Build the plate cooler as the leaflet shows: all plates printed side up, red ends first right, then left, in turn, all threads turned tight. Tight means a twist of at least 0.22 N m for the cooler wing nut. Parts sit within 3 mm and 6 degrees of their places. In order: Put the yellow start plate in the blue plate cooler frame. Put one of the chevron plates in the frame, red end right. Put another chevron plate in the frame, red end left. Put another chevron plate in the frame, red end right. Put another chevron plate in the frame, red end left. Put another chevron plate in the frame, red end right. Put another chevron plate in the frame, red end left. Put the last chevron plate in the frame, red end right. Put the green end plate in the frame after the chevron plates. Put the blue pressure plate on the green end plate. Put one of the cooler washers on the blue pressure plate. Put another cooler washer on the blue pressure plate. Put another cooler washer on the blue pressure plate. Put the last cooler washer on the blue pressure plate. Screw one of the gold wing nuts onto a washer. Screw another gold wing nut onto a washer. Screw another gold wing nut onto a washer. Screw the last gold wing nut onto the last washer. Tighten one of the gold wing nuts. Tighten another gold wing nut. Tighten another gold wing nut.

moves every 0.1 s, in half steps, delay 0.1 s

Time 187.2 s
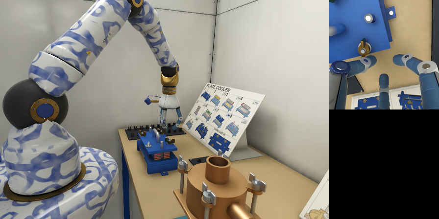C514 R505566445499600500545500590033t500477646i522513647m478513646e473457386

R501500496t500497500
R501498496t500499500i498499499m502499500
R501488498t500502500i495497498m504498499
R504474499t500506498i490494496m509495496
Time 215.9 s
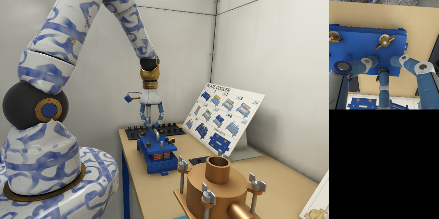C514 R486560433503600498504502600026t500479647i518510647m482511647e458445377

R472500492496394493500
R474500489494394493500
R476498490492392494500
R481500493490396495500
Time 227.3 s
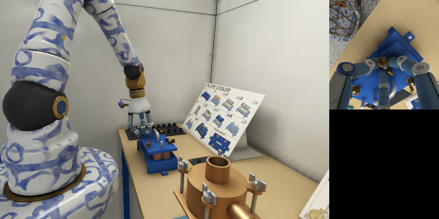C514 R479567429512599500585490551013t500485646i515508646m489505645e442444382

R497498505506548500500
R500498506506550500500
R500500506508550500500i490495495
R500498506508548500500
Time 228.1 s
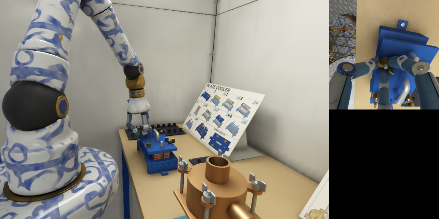C514 R478567429512599500599488500013t500485646i515508646m490506645e439445384

R502498506504518501500
R502498506506538500500
R502498508506546500500
R502498508506546500500
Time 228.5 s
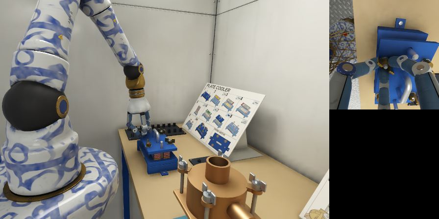C514 R478567429511599500598489487013t500485646i515508646m490506645e439445384

R502498506508546498500
R504498505508544498500
R504498507504530499500
R504498507502512499500
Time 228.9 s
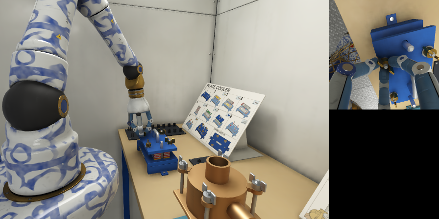C514 R478567429512599500589490456013t500485646i516508646m490506644e436445385

hold
hold
hold
Rt500506497m506497497
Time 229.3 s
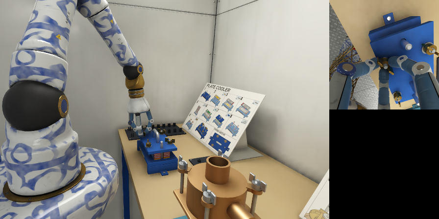C514 R478567429512599500587490451013t500485646i515508646m490505644e436445385

R504498505502502499500
R504498505504518499500
R504498505506536500500
R506498505506546500500
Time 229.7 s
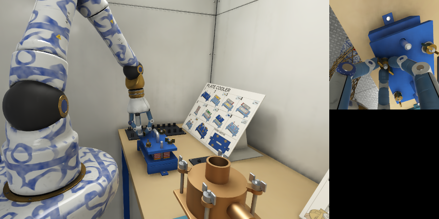C514 R478567429512599500584490447013t500485646i515508646m490505645e436445385

R506498505506550500500
R506498505508550498500t500507497i489495495m507496497
R506498505508548498500m507496496
R506498505504532499500
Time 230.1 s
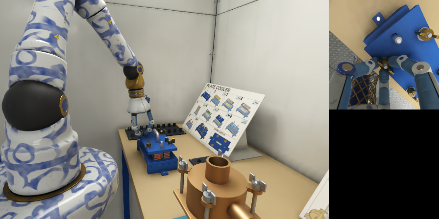C514 R478567429511599500561493421013t500485646i516508646m490505644e434446386

R507498504502514499500m506496497
hold
Rt500506497i489496495m505497498
Rm504497498
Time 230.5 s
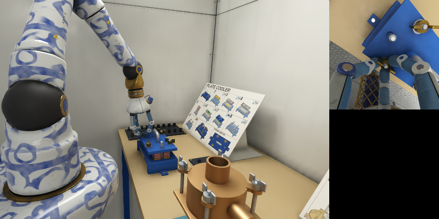C514 R478567429511599500550494414013t500485646i517507647m491506644e432446387

Ri490497495
R507498504504510499500t500505498i490497496m503497498
R509498503506530498500
R509498503506548500500e483506512
R510498505508556500500
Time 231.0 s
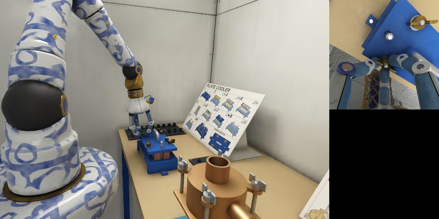C514 R477567429511599500539496408013t500485646i518507647m492505644e432447387

R512498505508550498500i488498495
R516496504506530498500t500503498i487499495m500499500
hold
Rt500502499i485500496m499501501
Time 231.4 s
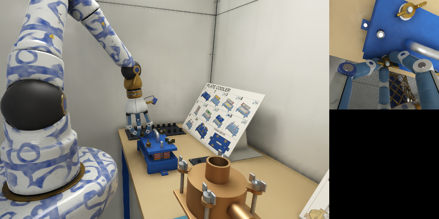C514 R476567429511599500514499401014t500486646i523505648m494503643e428448389

Rt500503499i484499495m501500500
R520496502499496498500t500502499i491499497m501500500
R520496502498472499500t500500499i498500500m500499500
R520496502496448499500t500499500i501500500m499500500
R518496503493432498500t500498500i502501500m498501500
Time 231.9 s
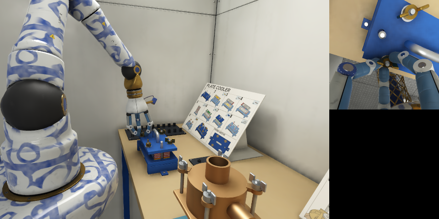C514 R476567429511599500524497403014t500486646i523505648m493503644e429447389

R514490504493434498500t500498500i504501500m499502500
R509472503496458499500t500498500i504502500m499502500
R505454503500482500500t500498499i502501500m500502499
R506444500i499500500
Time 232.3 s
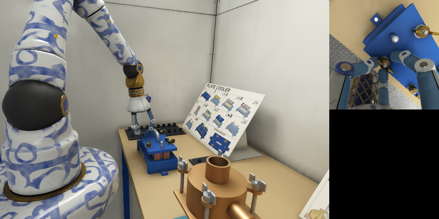C514 R478565429511599500562493422021t500482647i526506648m490505644e433445385

R511450495499488502500t500499499i498500500m498502500
R518472490495464504500t500498501i495502500m494503502
R523492487491436505500i495503499m494504502
R525498486491410505500i495503499m494503502
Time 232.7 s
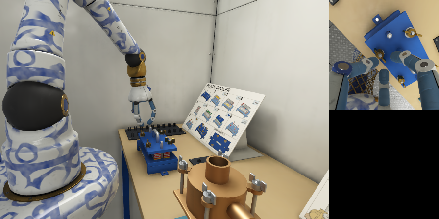C514 R480555428510599501572493431023t500481645i524507648m488507644e434442378

R525498486491394505500i496502499
R525500486491388505500t500499500m498502501
R525500486493386506500
R527500486493386506500m499501501
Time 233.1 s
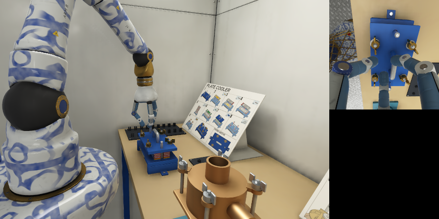C514 R485555425506600500600494497025t500480646i519511647m483510646e441442377

R526498484495386506500
R525500486495386506500
R525500486498386507500
R525500486500386506500
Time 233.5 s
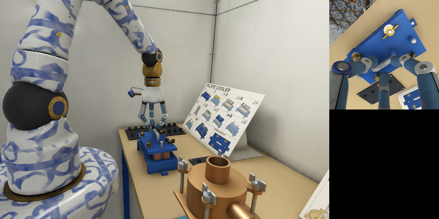C514 R490555422501600500569499572026t500479646i519511647m482511647e447442375

R525500486500386506500e522504497
R525500486502386506500e520504498
R525500486504386505500
R525498486504388505500
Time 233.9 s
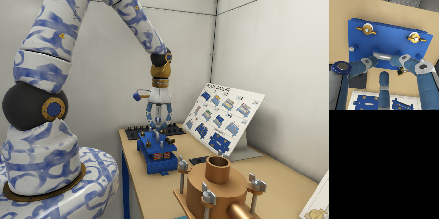C514 R496555420497600500492500600026t500479646i519511647m482511647e453442374

R525498486506386505500
R525500486506386507500
R526500484508386506500
R527500486508386506500
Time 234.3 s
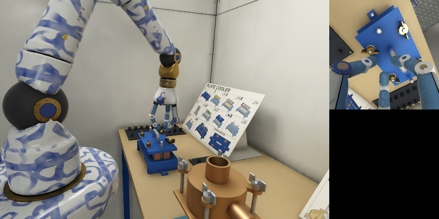C514 R501555417492600500421494561026t500479646i519511647m482511647e459443372

R523504487510394505500
R522514489510412505500
R516528489507436504500
R507542494503466503500
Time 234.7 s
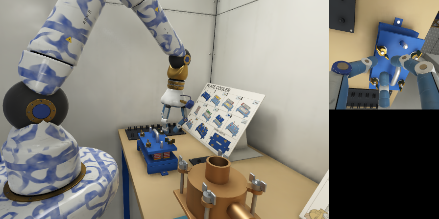C514 R506557414488599499401488490026t500479646i519511647m482511647e466445370

R499546498
R498536499
R498522499
hold
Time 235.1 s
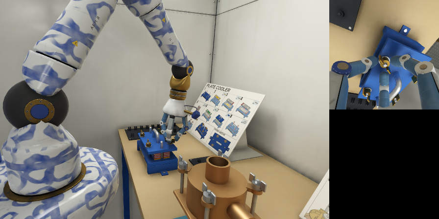C514 R507565413487599499404487475026t500479646i519511647m482511647e471448372

hold
hold
hold
R500500500500506500500t500501500i498499500m502499500
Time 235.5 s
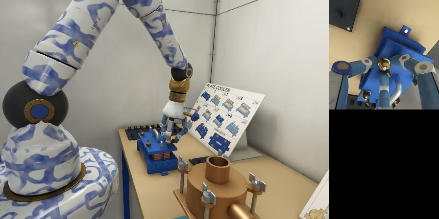C514 R506566413487599499404487475026t500479646i519511647m482511647e471449372

R499500498498514499500t500504500i496497500m505497500
R499500498496530499500i496498500
R500500500494548500500t500504500i496498500e487498512
R499500498491574498500t500504499i495498498m505497498
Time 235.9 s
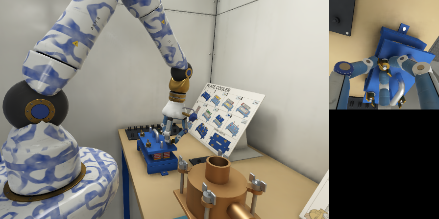C514 R506566413487599499401487492019t500481647i515509647m486508647e471449373

R498500499489596499500t500510496i488493494m512493494
R498500499487608500500t500512494i485491491m515491491
R500500500485610500500
R499498498485610500500
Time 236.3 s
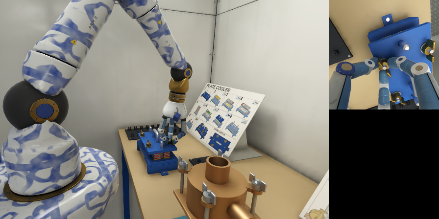C514 R506567413487599499419490558013t500484646i513507646m488506646e468449376

R499498498485610500500m512494493
R499498498487610498500i487493493e480502525
R499498498487610498500m511494494
R498498499485610500500
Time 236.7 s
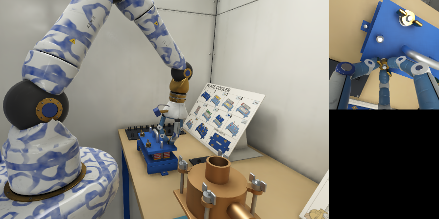C514 R507567413488599499486499599013t500484646i513507646m489506645e464449381

R498498499485610500500
R498498499485610500500
R496498499487610500500m509493494e478506523
R496498501487610500500
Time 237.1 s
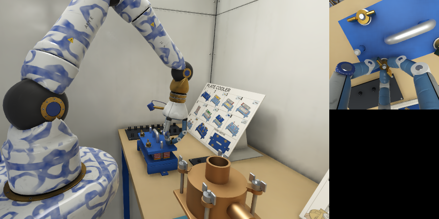C514 R507567413487599499562509578012t500485645i514507646m490507645e461450385

R496498501485610498500
R497498503485612500500
R497498503485610500500
R499498502487610500500
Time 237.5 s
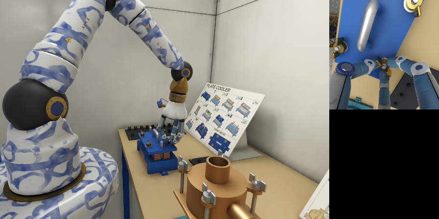C514 R507567412487599499599513507012t500484646i514507646m490506645e457452390

R499498504487608498500e476516530
R499498504489592499500i485495492m508492494
R499498504489574499500
R502498506494558500500i485494492m511493493
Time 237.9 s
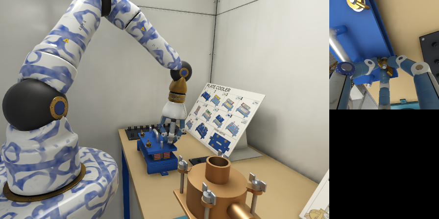C514 R506567412488599499579510440013t500484646i516506646m491506644e452454395

R505500509496544499500t500510495i482493491m510495494
R509500508498526501500t500510495i479493490m509496495
hold
R512500511500504500500
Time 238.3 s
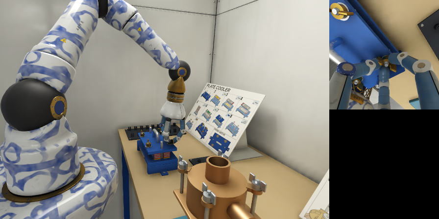C514 R505566412487599499562507422010t500487645i521505647m496502641e450455397

hold
Rt500508496i477494490m505497497
R514502511501498502500t500507496i478494490
R514502511502478501500t500500498i486499494m497502501
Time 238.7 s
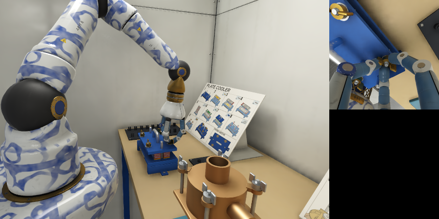C514 R505566412488599499562507422010t500487645i521505647m496502641e450455397

R514500511506458500500t500486501i501507499m483510505
R511492509507452502500t500479501i513511500m475515505
R509478510507460502500t500476502i516513501m473517505
R507448508504476501500t500479501i513510501m483510502e492482480
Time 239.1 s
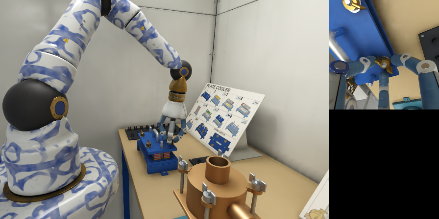C514 R507565412488599499582510443037t500472646i525512646m479512645e452454395

R504422501t500492500i505505500
R503408497t500499500m498502500
R502408499t500503500
R502410499
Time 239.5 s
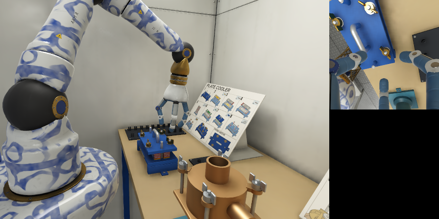C514 R507549413488599500585510449061t500460646i533519646m467519647e449449389

R500416500
R500436500
R500460500
R500480500
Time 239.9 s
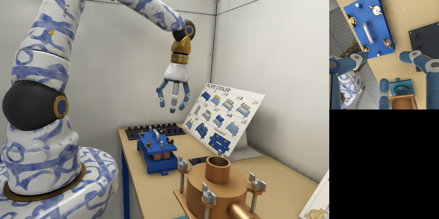C514 R507534413488599500585510449060t500462646i533519646m467519647e446444381

hold
hold
hold
hold
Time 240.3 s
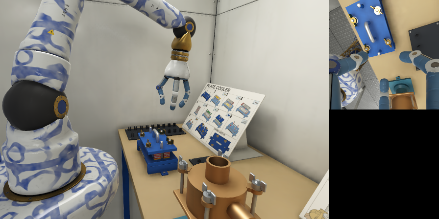C514 R507532413488599499585510449060t500462646i533519646m467519647e446444380

hold
hold
hold
hold
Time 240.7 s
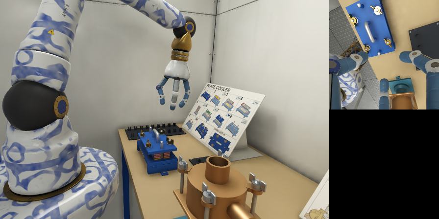C514 R507532413488599499585510449060t500462646i533519646m467519647e446444380

hold
hold
hold
hold
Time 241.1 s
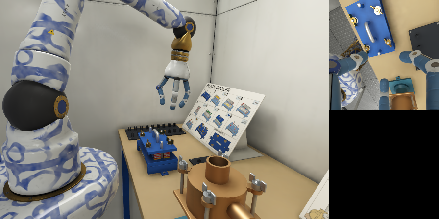C514 R507532413487599499585510449060t500462646i533519646m467519647e446444380

done
